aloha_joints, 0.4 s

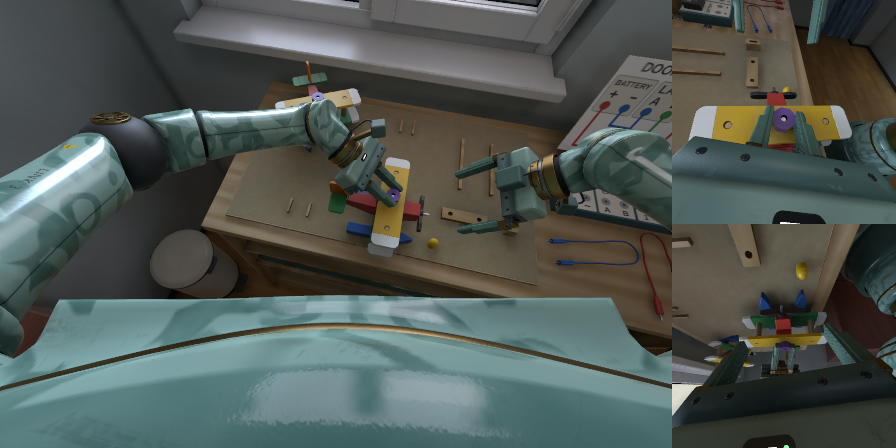R joints 8 67 -22 121 107 -70 -38, 358 -248 963, 15 59 -79, -99 11 -11, 106. L joints 68 9 -95 69 -68 58 -100, 392 -120 929, -37 -73 -57, -89 46 0, 29. Torso joints 405. Base. Camera 105 0 1419, 41 0 -91, 0 -100 0
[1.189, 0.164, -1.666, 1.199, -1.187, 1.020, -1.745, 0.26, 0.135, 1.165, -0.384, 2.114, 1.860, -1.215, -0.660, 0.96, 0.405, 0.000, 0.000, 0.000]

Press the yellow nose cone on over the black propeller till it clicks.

[1.190, 0.163, -1.667, 1.200, -1.188, 1.018, -1.741, 0.17, 0.016, 1.152, -0.359, 2.206, 1.567, -1.147, -1.010, 0.71, 0.405, 0.000, 0.000, 0.000]
